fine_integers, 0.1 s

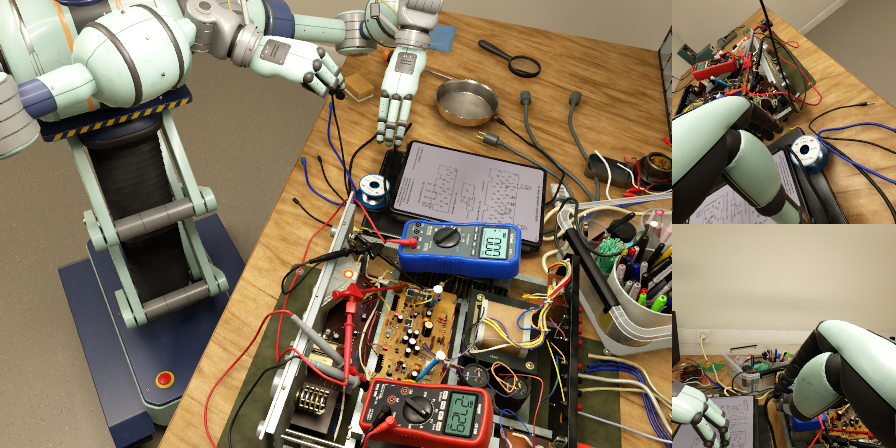R 394 295 312, 14 67 -73, 85 29 43, 0, tips 9 38 124, 17 51 124, 6 45 62, -10 43 55. L 347 448 155, 0 1 -100, -72 69 1, 96, tips 15 12 123, 21 -106 124, 4 -106 125, -13 -107 122. Camera 1066 -112 879, -55 35 -75, 49 87 5
39437,29496,31181,-14100,-23105,-10156,0,867,3755,12366,1704,5147,12447,623,4489,6230,-1033,4299,5540,34656,44845,15476,-12308,28830,131,9600,1549,1224,12279,2115,-10600,12408,403,-10603,12544,-1274,-10708,12170

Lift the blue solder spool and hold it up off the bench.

38913,27311,34927,-15015,-21797,-9789,0,2269,7345,10467,2310,2064,10551,619,4492,6303,-1036,4302,5533,34663,44800,15521,-12300,28825,130,9600,1555,1216,12283,2106,-10546,12434,408,-10618,12542,-1267,-10623,12172
